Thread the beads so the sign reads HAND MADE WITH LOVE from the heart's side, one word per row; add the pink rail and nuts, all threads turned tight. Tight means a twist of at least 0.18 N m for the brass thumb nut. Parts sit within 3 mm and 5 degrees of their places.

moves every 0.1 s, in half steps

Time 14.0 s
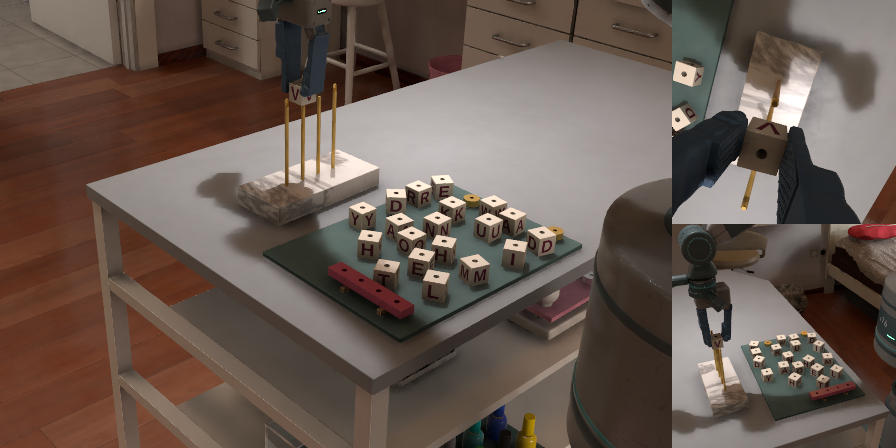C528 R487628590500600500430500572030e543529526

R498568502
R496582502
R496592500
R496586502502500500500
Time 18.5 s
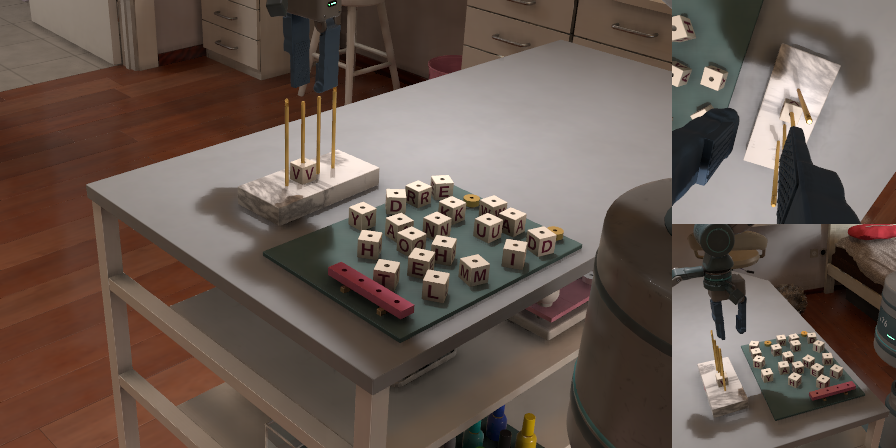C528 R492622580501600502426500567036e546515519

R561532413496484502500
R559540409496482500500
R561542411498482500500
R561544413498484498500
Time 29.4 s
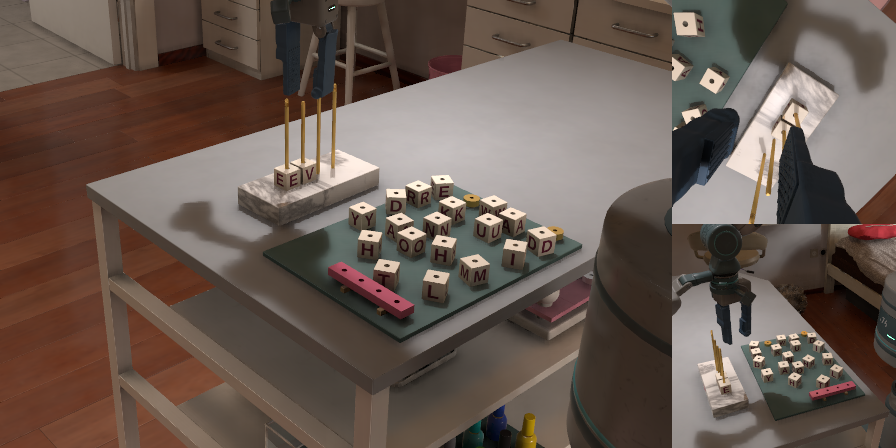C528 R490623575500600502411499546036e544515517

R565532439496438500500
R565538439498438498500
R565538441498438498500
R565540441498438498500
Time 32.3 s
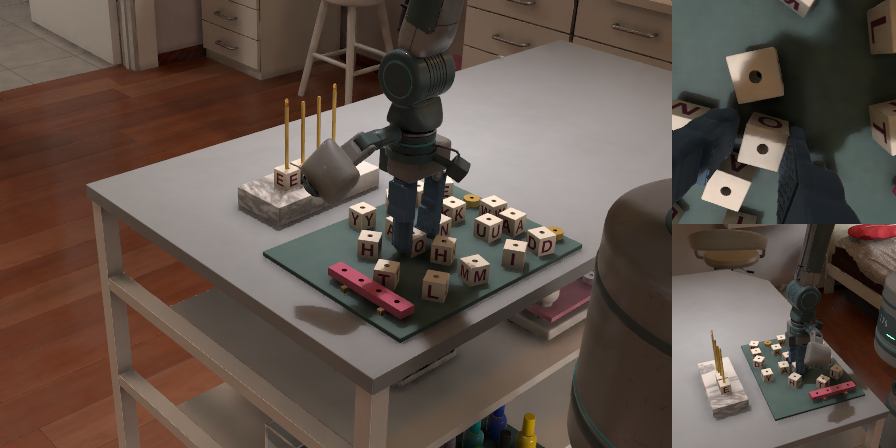C528 R528666541500600500426500432031e547514519

R498502500
hold
hold
hold
R496478500
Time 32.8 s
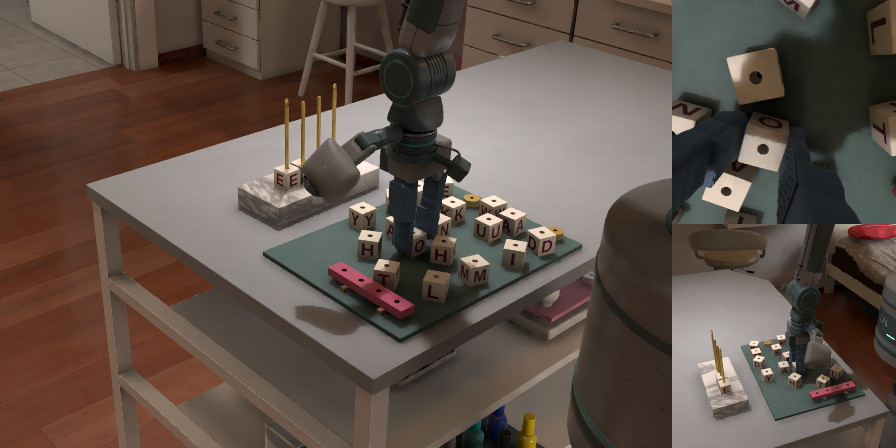C528 R529666541500600500426500432029e547514519

R496450502
R492420510500492498500
R488408518500484498500
R478404534500470498500
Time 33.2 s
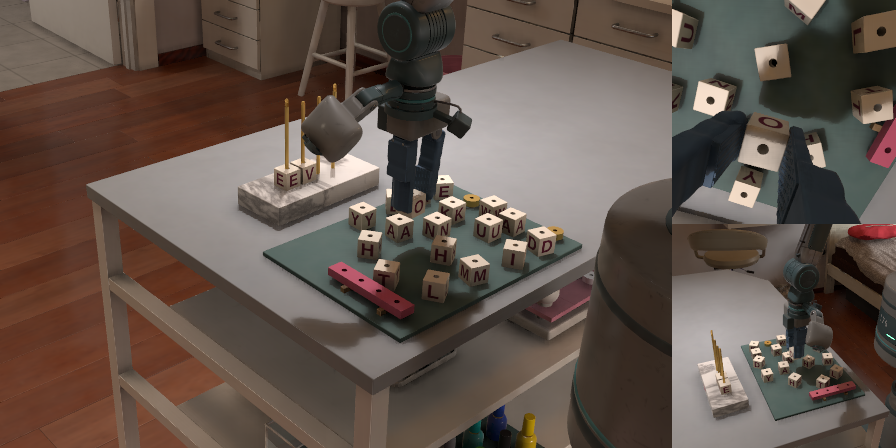C528 R527649544500600501432500427029e553503513

R469412548498458500500
R461424560498448498500
R459438568500442498500
R457452570500438498500
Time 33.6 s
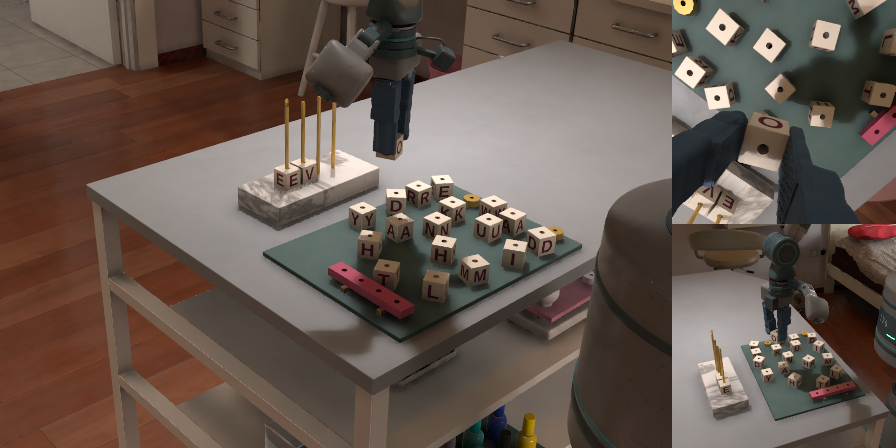C528 R520634556500600500464500407029e557498510

R459462570500438500500
R459468570500438500500
R459472570500438498500
R457474570502438498500
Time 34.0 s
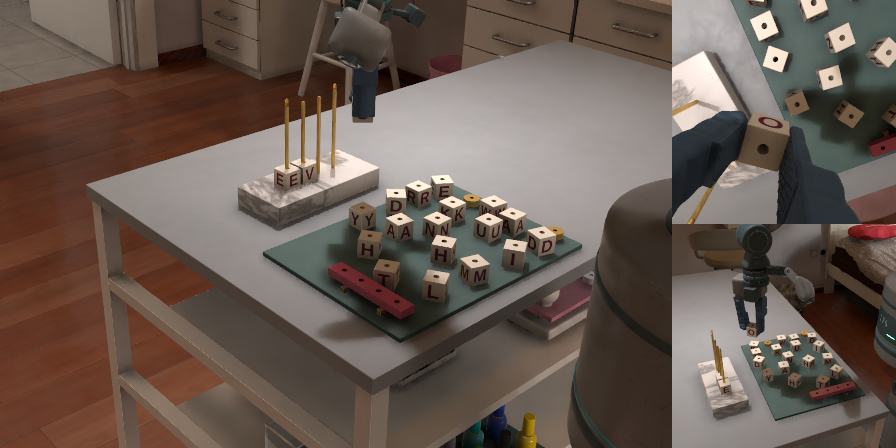C528 R512626570500600499508499400029e556502514

R457476570502438500500
R457476570502438500500
R459478570500440500500
R461484564500444500500
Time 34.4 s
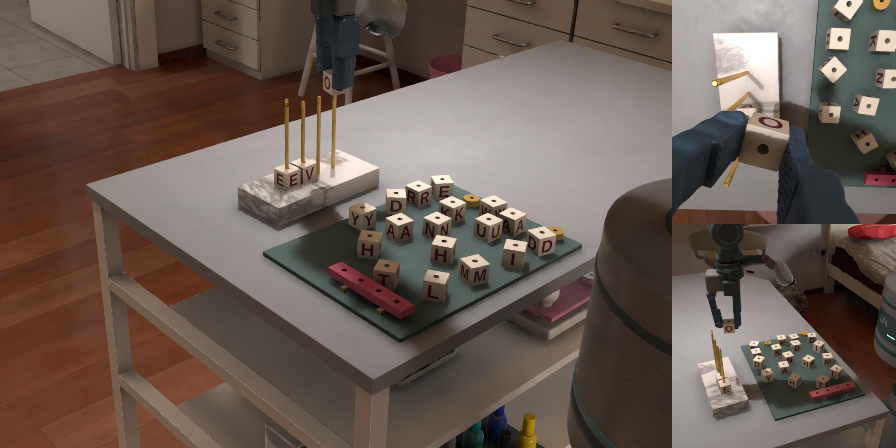C528 R504621584500600499550499413029e553510520

R465490556502450500500
R474500542502462500500
R480506528502476500500
R488508516502488500500
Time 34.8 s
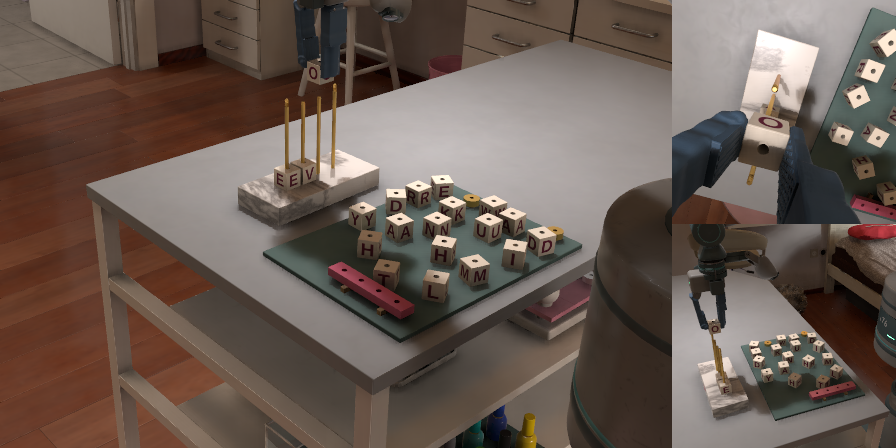C528 R499620591500600500569500428029e550517524

hold
hold
hold
R498516502
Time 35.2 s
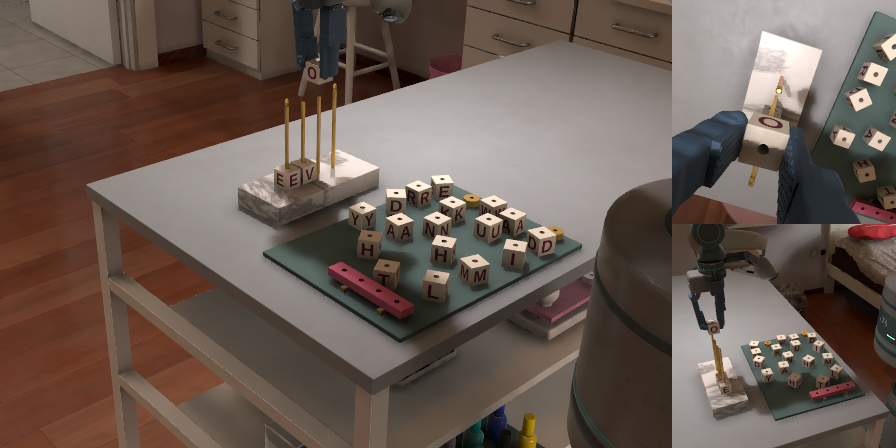C528 R499620591500600500570500428029e550518525

R498530502
R498540502
R496540502
R498548502
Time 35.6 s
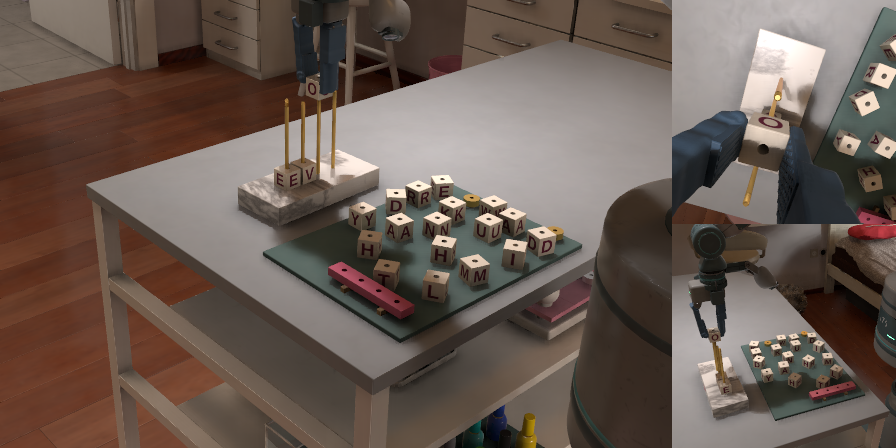C528 R499628591500600500570500428029e549521526

R498560502
R496576502
R496588500
R496586500
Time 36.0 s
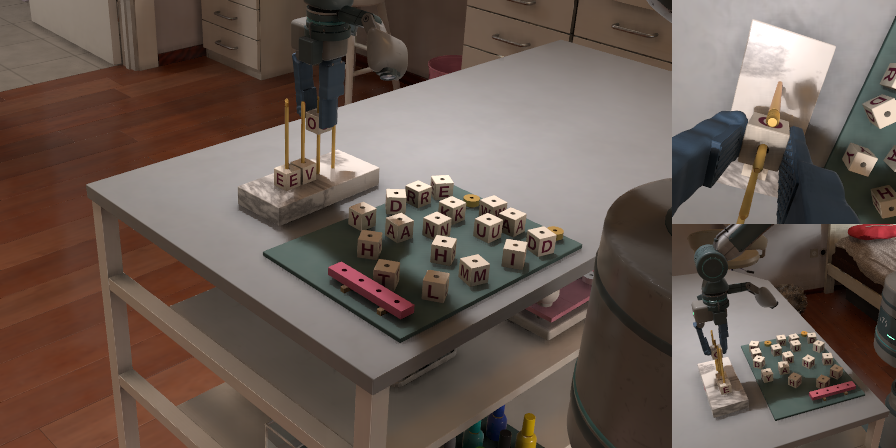C528 R499643591500600500570500428029e547528529

R498574500498500502500
R498548500490500510500
R498526502482500518500
R498510502478500526500
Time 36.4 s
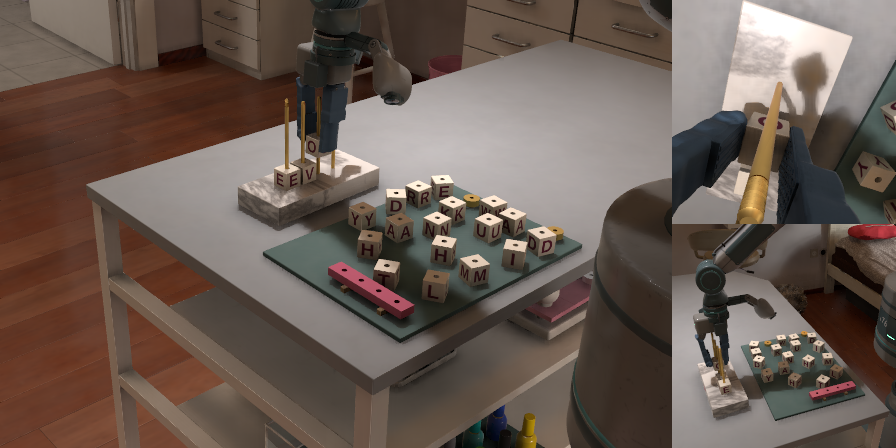C528 R499651591492599492570500428030e548535533

R496504502474500528500
R496502500472502530500
R496502500472502530500
R496500500474500530500
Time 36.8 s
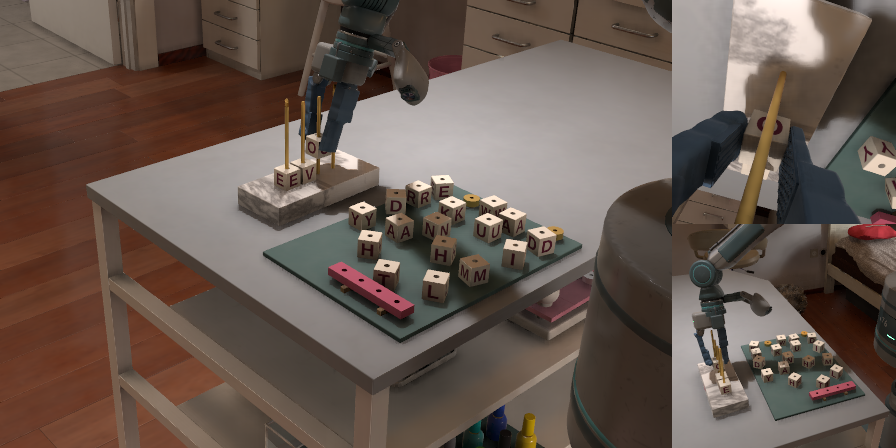C528 R499651591472592473570500428030e554541540

R496500500472500528500
R496498500472500528500
R496500500472500530500
R498500500476502528500
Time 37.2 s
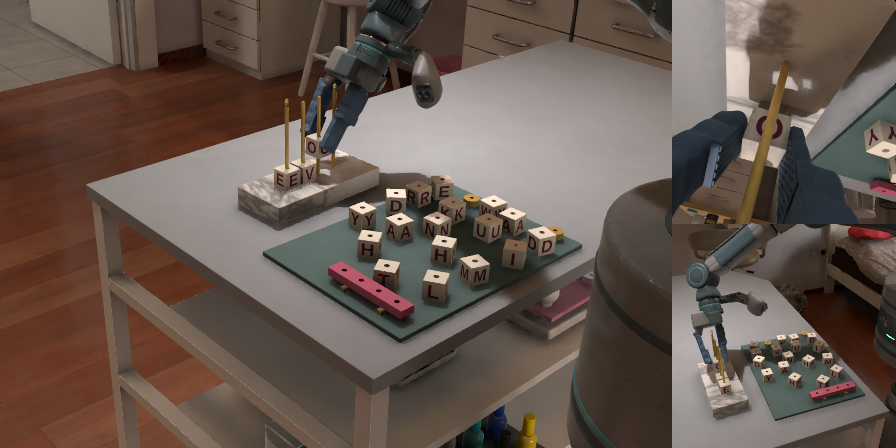C528 R499651591455578456570500429030e560551546

R498506500480502522500
R498524500488500512500
R498544500
R496548500
